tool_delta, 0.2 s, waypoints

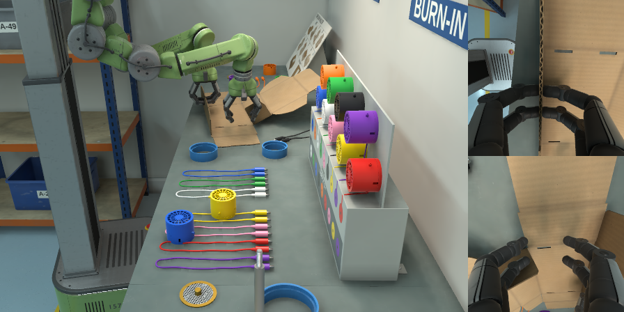R 16 558 1492, -3 97 22, -100 -1 -7, 55, tips 18 -36 147, 18 35 146, -18 36 146, -18 -36 147. L -114 571 1662, 3 100 0, 99 -3 16, 0, tips 18 1 126, 18 -14 129, -18 -14 129, -18 0 128. Base. Camera 608, -1 43 90, 100 2 0

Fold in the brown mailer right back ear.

R472495509500501498501t500500500i500500500m500500500r500502500 L500500502500500500500t500493495i500521486m500521488r500482485 B500500500
